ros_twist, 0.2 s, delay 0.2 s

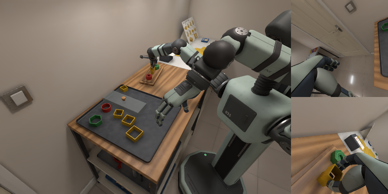R 238 -765 939, 1 -2 -100, -64 -77 1, 31, tips 14 17 104, 20 60 105, 6 60 105, -8 36 47. L 519 41 1224, 0 0 -100, -100 0 0, 81, tips 13 10 103, 18 -89 104, 3 -89 105, -11 -90 102. Base. Camera 706 310 1547, -27 -73 -63, -94 35 0

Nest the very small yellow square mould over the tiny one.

right_twist: {linear: {x: 0.003, y: 0.002, z: -0.022}, angular: {x: 0.00, y: 0.00, z: 0.00}}
right_gripper: {position: 0.016}
right_thumb: {thumb_x: -0.005, thumb_y: 0.000, thumb_z: 0.000}
right_index: {index_x: 0.000, index_y: 0.000, index_z: 0.000}
right_middle: {middle_x: -0.004, middle_y: 0.005, middle_z: 0.004}
right_ring: {ring_x: 0.000, ring_y: 0.000, ring_z: 0.000}
left_twist: {linear: {x: 0.000, y: 0.000, z: 0.000}, angular: {x: 0.00, y: 0.00, z: 0.00}}
left_gripper: {position: 0.081}
left_thumb: {thumb_x: 0.000, thumb_y: 0.000, thumb_z: 0.000}
left_index: {index_x: 0.000, index_y: 0.000, index_z: 0.000}
left_middle: {middle_x: 0.000, middle_y: 0.000, middle_z: 0.000}
left_ring: {ring_x: 0.000, ring_y: 0.000, ring_z: 0.000}
cmd_vel: {linear: {x: 0.000, y: 0.000}, angular: {z: 0.00}}
